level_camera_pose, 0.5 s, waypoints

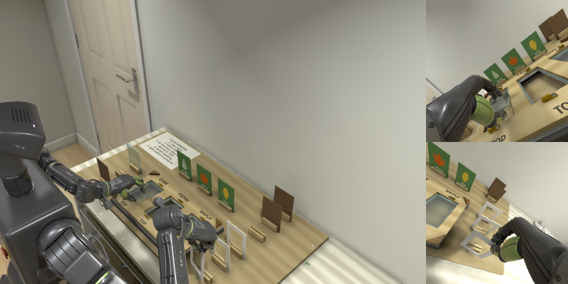R -51 947 801, -1 100 -1, 84 1 54, 0, tips 15 38 124, 23 52 125, 7 51 125, -10 42 57, -22 41 51. L -312 1048 1162, 39 86 33, -64 51 -57, 33, tips 15 -22 125, 24 -69 126, 7 -70 125, -10 -41 60, -22 -40 54. Base. Camera 1977, -1 57 82, 100 2 0
R487737450499600499584501554000t500500500i500500500m500500500r500500500l500500500 L422762540539586533436551443033t500500500i500500500m500500500r500500500l500500500 B500500500

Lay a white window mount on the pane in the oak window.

R476731474509599509582487556000t500507498i499496499m499497498r500499500l501499501 L421764539519597514428524435037t500502500i500496500m500498500r500500503l501501504
